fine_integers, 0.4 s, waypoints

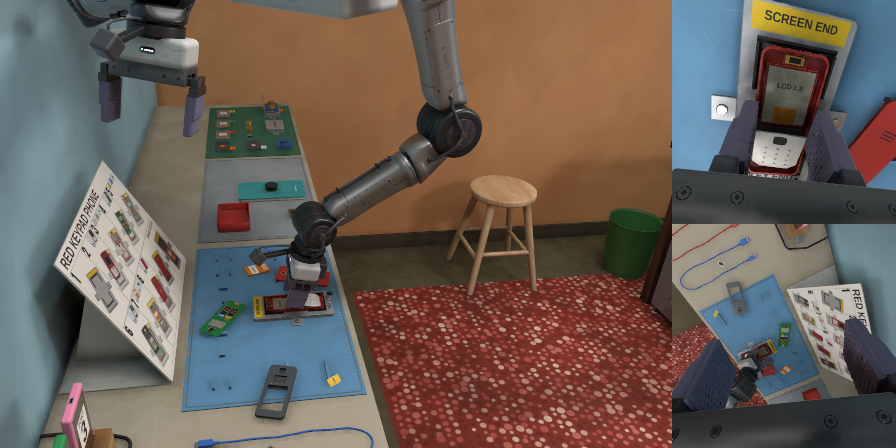R 527 168 517, 20 -3 -98, 52 -84 13, 94. L 190 111 35, 12 -20 -97, -69 -72 6, 43. Base. Camera 981 804 771, -71 -53 -48, -61 80 2
52702,16773,51671,29222,8524,2743,9400,19030,11051,3525,27733,-10962,2864,4328,0,0,0

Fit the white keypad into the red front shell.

52703,16776,51673,29222,8524,2743,9400,19036,11072,3527,27735,-10958,2864,5828,-8,-2,0
